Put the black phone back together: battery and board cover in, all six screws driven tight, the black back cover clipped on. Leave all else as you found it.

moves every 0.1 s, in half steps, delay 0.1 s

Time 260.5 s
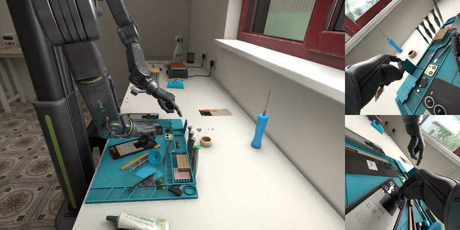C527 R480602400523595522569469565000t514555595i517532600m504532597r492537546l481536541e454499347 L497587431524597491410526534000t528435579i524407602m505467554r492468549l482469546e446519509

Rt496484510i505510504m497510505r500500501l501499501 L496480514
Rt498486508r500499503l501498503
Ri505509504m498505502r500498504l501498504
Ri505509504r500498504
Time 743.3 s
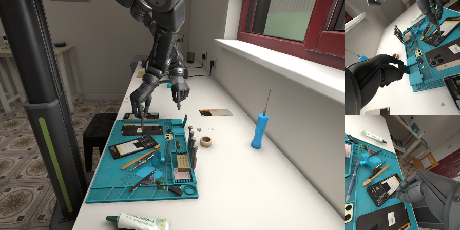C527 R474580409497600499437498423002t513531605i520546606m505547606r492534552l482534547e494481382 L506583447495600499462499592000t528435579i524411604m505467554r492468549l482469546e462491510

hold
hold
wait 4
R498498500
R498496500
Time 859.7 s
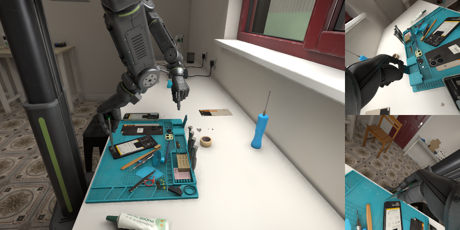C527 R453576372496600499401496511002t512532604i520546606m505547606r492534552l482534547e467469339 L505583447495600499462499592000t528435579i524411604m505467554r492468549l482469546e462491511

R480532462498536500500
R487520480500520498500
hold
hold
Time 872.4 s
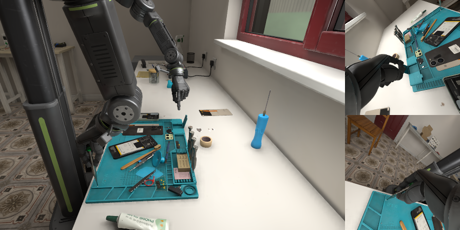C527 R450583349497600499404497527002t512532604i520546606m505547606r492534552l482534547e460469335 L505583447495600499462499592000t528435579i524411604m505467554r492468549l482469546e462491511

R498494502
hold
R496494501
R496494499
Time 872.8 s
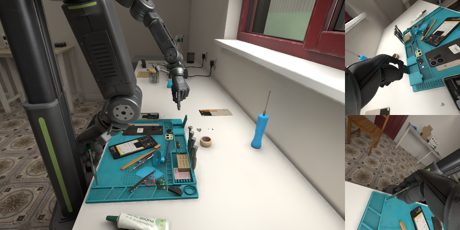C527 R450583349497600499404497527002t512532604i520546606m505547606r492534552l482534547e460468335 L505583447495600499462499592000t528435579i524411604m505467554r492468549l482469546e462491511

R498494500
R498492500
R498492502
R497490504
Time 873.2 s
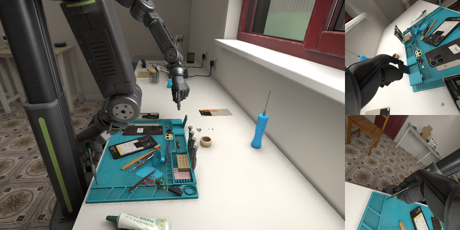C527 R450582349497600499404497527002t512532604i520546606m505547606r492534552l482534547e459468334 L505583447495600499462499592000t528435579i524411604m505467554r492468549l482469546e462491511

R497492504
R497494504
hold
hold
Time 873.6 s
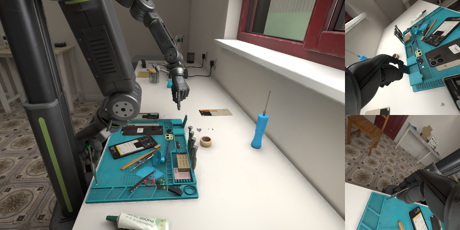C527 R449581349497600499404497527002t512532604i520546606m505547606r492534552l482534547e459467334 L505583447495600499462499592000t528435579i524411604m505467554r492468549l482469546e462491511

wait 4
R497502504
R497506506
R497508506
R497508504
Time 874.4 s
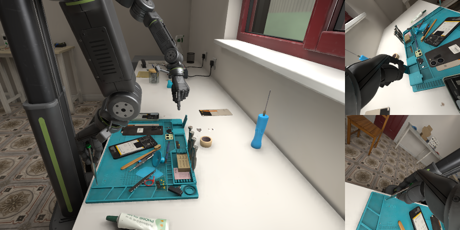C527 R449582349497600499404497527002t512532604i520546606m505547606r492534552l482534547e460468334 L505583447495600499462499592000t528435579i524411604m505467554r492468549l482469546e462491511

R498506500
hold
R499500496
hold
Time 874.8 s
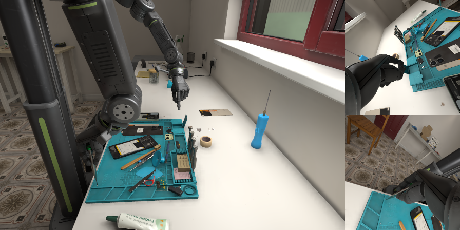C527 R449583349497600499404497527002t512532604i520546606m505547606r492534552l482534547e460468335 L505583447495600499462499592000t528435579i524411604m505467554r492468549l482469546e462491511

R499498496
hold
hold
hold
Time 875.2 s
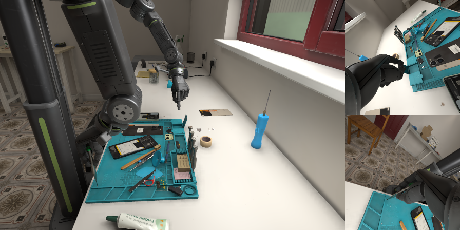C527 R450583348497600499404497527002t512532604i520546606m505547606r492534552l482534547e460468335 L505583447495600499462499592000t528435579i524411604m505467554r492468549l482469546e462491511

hold
hold
hold
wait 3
R498496502
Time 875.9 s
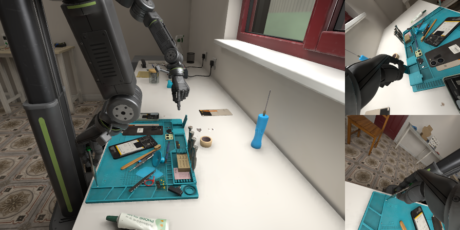C527 R450583348497600499404497527002t512532604i520546606m505547606r492534552l482534547e460468335 L505583447495600499462499592000t528435579i524411604m505467554r492468549l482469546e462491511

hold
hold
R498496500
hold
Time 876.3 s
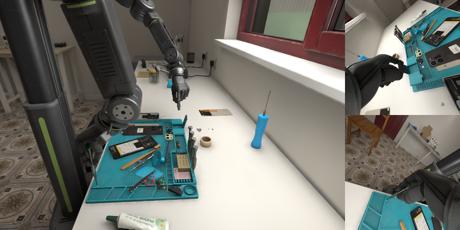C527 R450582349497600499404497527002t512532604i520546606m505547606r492534552l482534547e460468334 L505583447495600499462499592000t528435579i524411604m505467554r492468549l482469546e462491511

hold
hold
hold
hold
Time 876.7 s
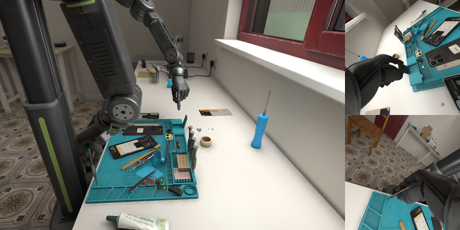C527 R450582348497600499404497527002t512532604i520546606m505547606r492534552l482534547e460468334 L505583447495600499462499592000t528435579i524411604m505467554r492468549l482469546e462491511

hold
hold
hold
R496498501
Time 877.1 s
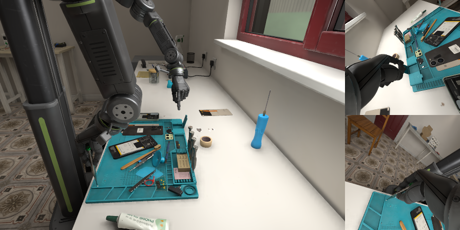C527 R450582348497600499404497527002t512532604i520546606m505547606r492534552l482534547e460468334 L505583447495600499462499592000t528435579i524411604m505467554r492468549l482469546e462491511

hold
R494498499
R495498495
R495498493
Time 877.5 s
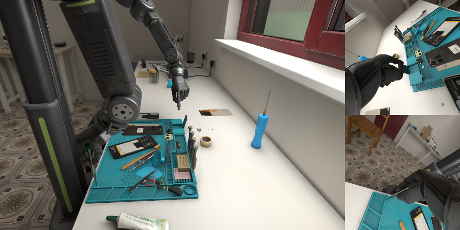C527 R449582348497600499404497527002t512532604i520546606m505547606r492534552l482534547e459468334 L505583447495600499462499592000t528435579i524411604m505467554r492468549l482469546e462491511

R495498493
R495498491
R497496491
R497492491
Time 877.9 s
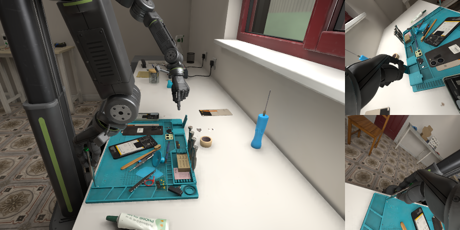C527 R449582347497600499404497527002t512532604i520546606m505547606r492534552l482534547e459467334 L505583447495600499462499592000t528435579i524411604m505467554r492468549l482469546e462491511

R497490493
hold
R498494500
hold
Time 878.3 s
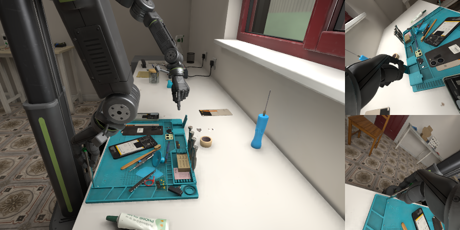C527 R449581345497600499404497527002t512532604i520546606m505547606r492534552l482534547e458467333 L505583447495600499462499592000t528435579i524411604m505467554r492468549l482469546e462491511

hold
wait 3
R501496508
R505496517
R509496530
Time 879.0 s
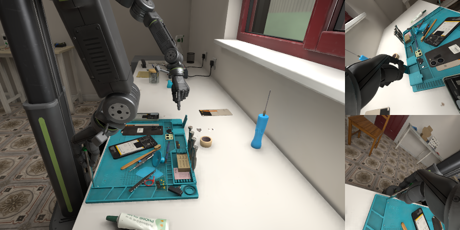C527 R449581346497600499404497527002t512532604i520546606m505547606r492534552l482534547e458466333 L505583447495600499462499592000t528435579i524411604m505467554r492468549l482469546e462491511

R514498539e519506511
R514500543
R514502541
R511504532
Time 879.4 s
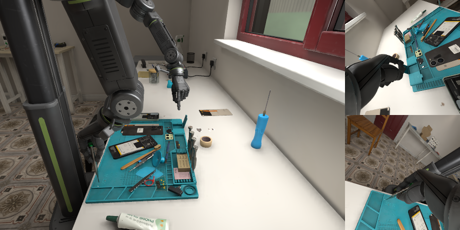C527 R451581352497600499404497527002t512532604i520546606m505547606r492534552l482534547e461467335 L505583447495600499462499592000t528435579i524411604m505467554r492468549l482469546e462491510

R506502523
hold
hold
hold
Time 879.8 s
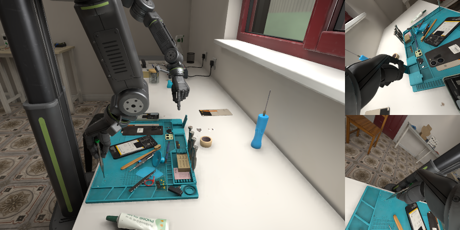C527 R453581355497600499404497527002t512532604i520546606m505547606r492534552l482534547e462468336 L505583447495600499462499592000t528435579i524411604m505467554r492468549l482469546e462491510

R498500502
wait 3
R496500499
R494502499
R494506499
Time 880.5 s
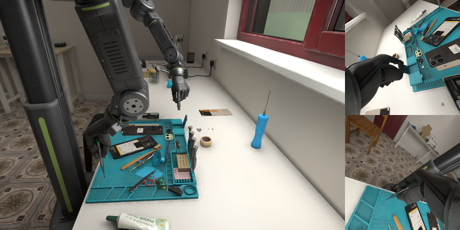C527 R453582355497600499404497527002t512532604i520546606m505547606r492534552l482534547e462468336 L505583447495600499462499592000t528435579i524411604m505467554r492468549l482469546e462491510

R496506501
R498506502
R498506502
R498504500
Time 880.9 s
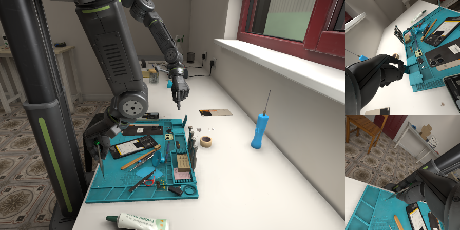C527 R453583355497600499404497527002t512532604i520546606m505547606r492534552l482534547e463469336 L505583447495600499462499592000t528435579i524411604m505467554r492468549l482469546e462491510

R500502500
hold
R500498500
R500498500
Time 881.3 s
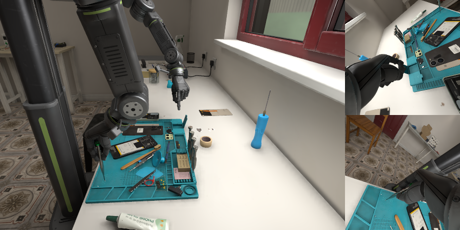C527 R453583355497600499404497527002t512532604i520546606m505547606r492534552l482534547e463470337 L505583447495600499462499592000t528435579i524411604m505467554r492468549l482469546e462491510

hold
R500496500
R498492500
R496486499
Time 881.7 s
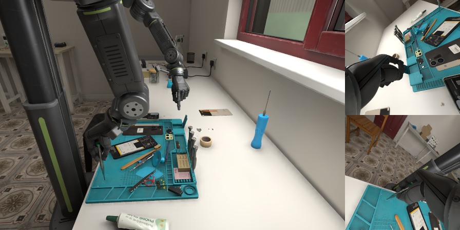C527 R453583354497600499404497527002t512532604i520546606m505547606r492534552l482534547e463469337 L505583447495600499462499592000t528435579i524411604m505467554r492468549l482469546e462491510

R494484499
R494486499
hold
hold
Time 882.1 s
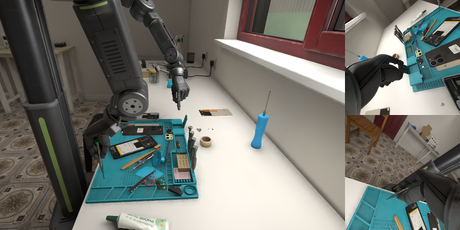C527 R453581354497600499404497527002t512532604i520546606m505547606r492534552l482534547e462468335 L505583447495600499462499592000t528435579i524411604m505467554r492468549l482469546e462491510

hold
hold
hold
hold
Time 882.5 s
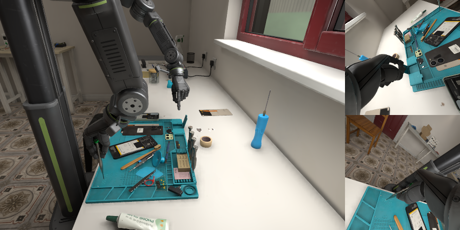C527 R453581354497600499404497527002t512532604i520546606m505547606r492534552l482534547e462468335 L505583447495600499462499592000t528435579i524411604m505467554r492468549l482469546e462491510

R497498495
R496498489
R493500481
R490502476
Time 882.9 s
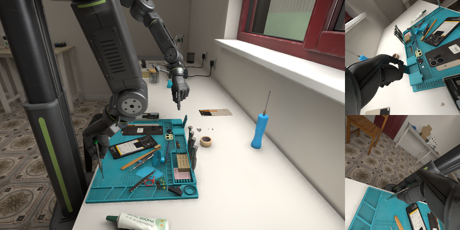C527 R452581353497600499404497527002t512532604i520546606m505547606r492534552l482534547e461468335 L505583447495600499462499592000t528435579i524411604m505467554r492468549l482469546e462491510

R489504478
R493504483
R495502491500500500500
hold
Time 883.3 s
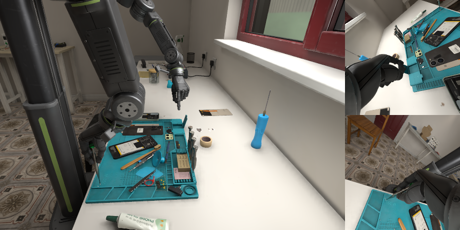C527 R451582349497600499404497527002t512532604i520546606m505547606r492534552l482534547e461468335 L505583446495600499462499592000t528435579i524411604m505467554r492468549l482469546e462491510

hold
hold
hold
hold
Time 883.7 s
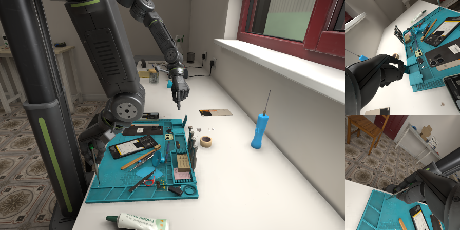C527 R451582349496600499404497527002t512532604i520546606m505547606r492534552l482534547e461468335 L505583447495600499462499592000t528435579i524411604m505467554r492468549l482469546e462491510

hold
R496500499
R496502499
R494502499
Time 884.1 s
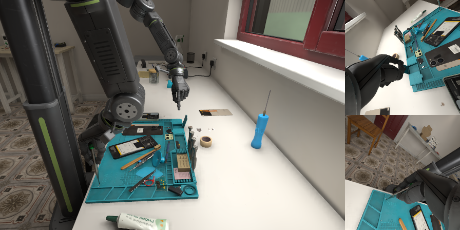C527 R451582349496600499404497527002t512532604i520546606m505547606r492534552l482534547e461468335 L505583447495600499462499592000t528435579i524411604m505467554r492468549l482469546e462491510

R494500501
R492500501
R490498500
R488498500
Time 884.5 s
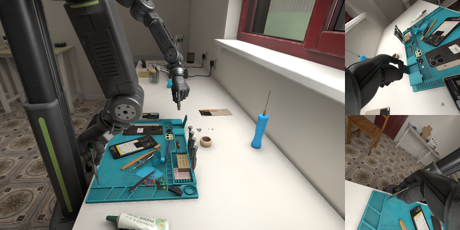C527 R450582349496600499404497527002t512532604i520546606m505547606r492534552l482534547e460468335 L505583447495600499462499592000t528435579i524411604m505467554r492468549l482469546e462491510

R488496500
R490496500
R494492501
R497490504
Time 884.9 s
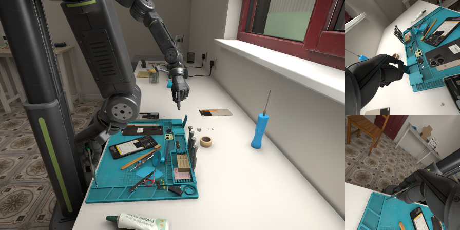C527 R449582349496600499404497527002t512532604i520546606m505547606r492534552l482534547e460468334 L505583447495600499462499592000t528435579i524411604m505467554r492468549l482469546e462491510

R501488506
hold
hold
hold
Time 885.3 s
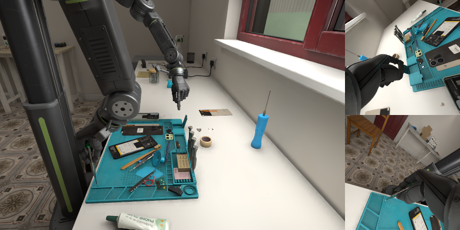C527 R449581349496600499404497527002t512532604i520546606m505547606r492534552l482534547e460467334 L505583447495600499462499592000t528435579i524411604m505467554r492468549l482469546e462491510

hold
hold
hold
hold
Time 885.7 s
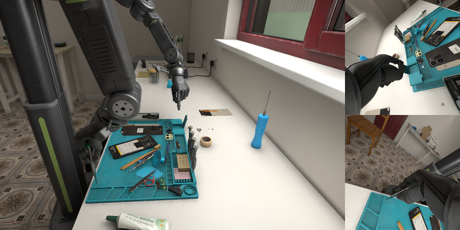C527 R449581349496600499404497527002t512532604i520546606m505547606r492534552l482534547e460467334 L505583447495600499462499592000t528435579i524411604m505467554r492468549l482469546e462491510

R499488508500494500500
R504476515500486500500
R508460528500476500500
R516450539500466500500
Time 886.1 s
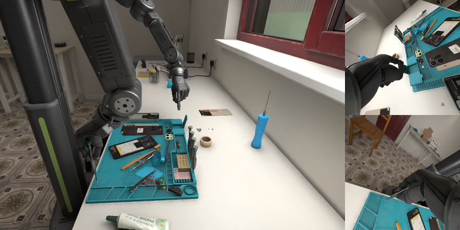C527 R450578351496600499402497521002t512532604i520546606m505547606r492534552l482534547e459465333 L505583446495600499462499592000t528435579i524411604m505467554r492468549l482469546e462491510

R523450558500454500500
R531456576500444498500
R540470593500440498500
R546484604500438498500e569536551
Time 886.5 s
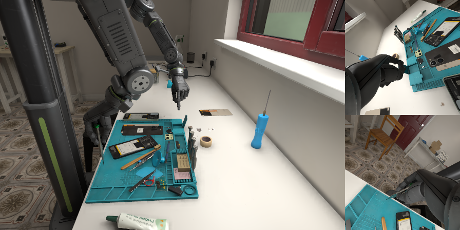C527 R455571362497600499400497493002t512532604i520546606m505547606r492534552l482534547e462464335 L505583447495600499462499592000t528435579i524411604m505467554r492468549l482469546e462491510

R549492611500436498500e582542568
R549496613500436498500
R547498613500436498500
R545502612500438498500
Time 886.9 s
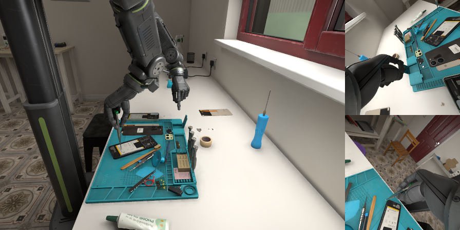C527 R463570379498600498409498459002t512532604i520546606m505547606r492534552l482534547e475471346 L506583447495600499462499592000t528435579i524411604m505467554r492468549l482469546e462491510

R542512608500438498500e583538614
R537524597500440498500e576534621
R532538578500446498500
R524546556500452498500
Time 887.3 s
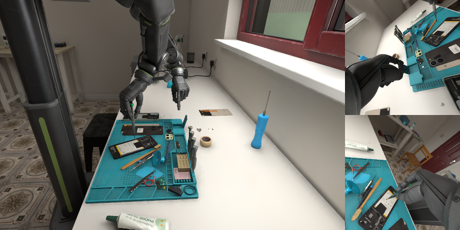C527 R470573395500600498428498431002t512532604i520546606m505547606r492534552l482534547e487477364 L506583447495600499462499592000t528435579i524411604m505467554r492468549l482469546e462491510

R514544539500464500500
R508536526502474500500
hold
hold
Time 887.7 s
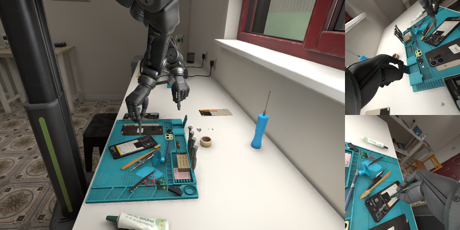C527 R472580400500600498441498420002t512532604i520546606m505547606r492534552l482534547e490482373 L505583447495600499462499592000t528435579i524411604m505467554r492468549l482469546e462491510

R500502502500498498500
R498500502
hold
hold
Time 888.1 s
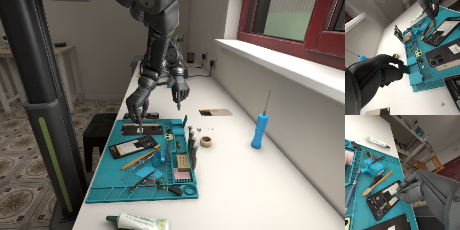C527 R473580400500600498441499419002t512532604i520546606m505547606r492534552l482534547e490483373 L506583447495600499462499592000t528435579i524411604m505467554r492468549l482469546e462491510

hold
hold
hold
R499498504
